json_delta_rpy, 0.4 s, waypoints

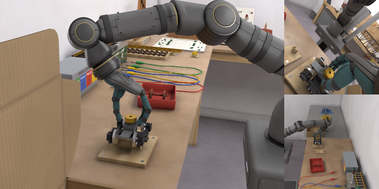R 458 163 87, 0 0 -100, -100 -8 0, 38, tips 13 14 104, 18 64 105, 3 64 106. Base. Camera 274 865 404, 21 -92 -34, -97 -23 5

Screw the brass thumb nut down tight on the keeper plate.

{"arm": {"position": {"x": -0.5, "y": -0.5, "z": 0.5}, "rotation": {"roll": -0.1, "pitch": -0.1, "yaw": -0.2}, "grip": 0.20, "thumb": {"thumb_x": 0.5, "thumb_y": 12.7, "thumb_z": -1.0}, "index": {"index_x": 0.0, "index_y": -9.0, "index_z": 0.0}, "middle": {"middle_x": 0.0, "middle_y": -9.2, "middle_z": 0.0}}, "base": {"forward": -1.0, "left": 0.7, "turn_left": 0.0}}
